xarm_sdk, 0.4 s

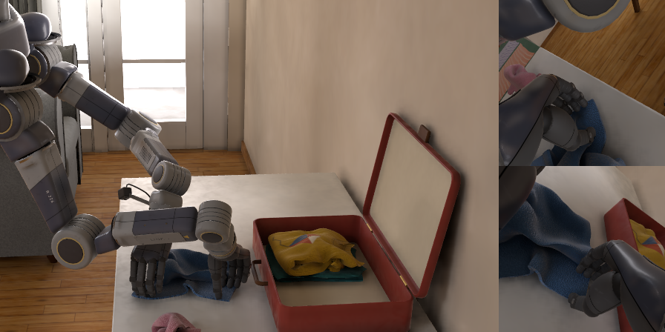R 499 -251 17, 0 0 -100, 37 93 0, 34, tips 15 22 124, 21 71 125, 4 71 125, -12 72 122, -27 74 110. L 337 -227 18, 0 0 -100, 42 91 0, 35, tips 15 -22 124, 21 -71 125, 4 -72 125, -12 -72 122, -28 -74 109. Base. Camera 349 -1740 858, 13 93 -35, 99 -13 2
right.set_servo_cartesian([499.3, -251.4, 16.8, 180.0, 0.0, 158.2])
right.set_gripper_position(301)
right.move_thumb(15.0, 22.3, 124.2)
right.move_index(21.1, 71.1, 125.2)
right.move_middle(4.0, 71.4, 124.9)
right.move_ring(-12.3, 72.1, 121.8)
right.move_little(-27.1, 74.4, 109.6)
left.set_servo_cartesian([336.5, -226.6, 18.1, -179.9, 0.0, 155.3])
left.set_gripper_position(306)
left.move_thumb(15.0, -22.0, 124.4)
left.move_index(20.9, -71.2, 125.4)
left.move_middle(4.0, -71.9, 125.1)
left.move_ring(-12.5, -72.0, 121.9)
left.move_little(-28.0, -74.3, 109.1)
base.move(0.0, 0.0, 0.0)

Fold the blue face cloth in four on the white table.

right.set_servo_cartesian([499.7, -251.3, 14.1, 180.0, -0.1, 158.2])
right.set_gripper_position(288)
right.move_thumb(15.5, 26.3, 123.7)
right.move_index(21.1, 69.7, 125.3)
right.move_middle(3.9, 71.9, 125.2)
right.move_ring(-12.3, 67.6, 121.8)
right.move_little(-27.1, 69.9, 109.6)
left.set_servo_cartesian([336.3, -226.3, 13.8, -179.9, -0.2, 155.2])
left.set_gripper_position(264)
left.move_thumb(15.1, -26.5, 123.8)
left.move_index(20.9, -68.2, 124.9)
left.move_middle(4.1, -69.8, 125.1)
left.move_ring(-12.5, -68.0, 121.9)
left.move_little(-27.0, -70.3, 109.1)
base.move(-0.1, 0.1, 0.0)
